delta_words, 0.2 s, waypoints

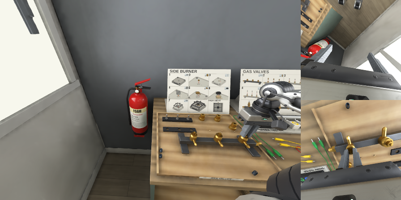R 417 369 317, 0 100 0, -100 0 5, 13. L -287 -13 226, 0 100 0, -88 0 -48, 110. Base. Head -29 32. Camera 464, 0 52 85, 100 0 0

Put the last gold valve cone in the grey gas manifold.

R right 0 tipaway 0 open 17 L right 0 B500500500
